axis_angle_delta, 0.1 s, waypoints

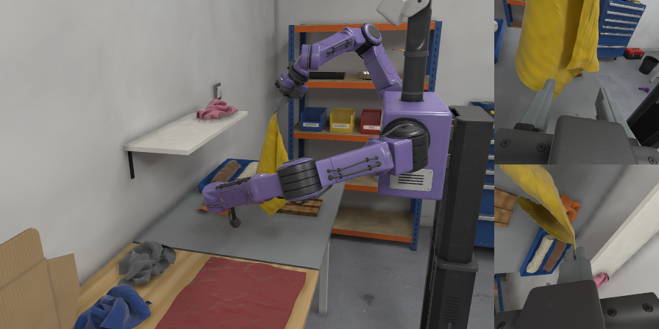R 475 -76 444, 56 -8 -82, 66 65 38, 1. L 495 72 200, -38 -90 -23, -92 39 0, 56. Base. Camera 148 1323 732, 28 -90 -32, -96 -29 -3

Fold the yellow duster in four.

right position: 0.0 -0.2 0.8; rotation: 0.00 0.00 1.00 10.9; gripper: 0.3
left position: 0.2 -1.4 0.2; rotation: 0.05 -0.07 -1.00 4.1
base: 0.1 0.0 0.0
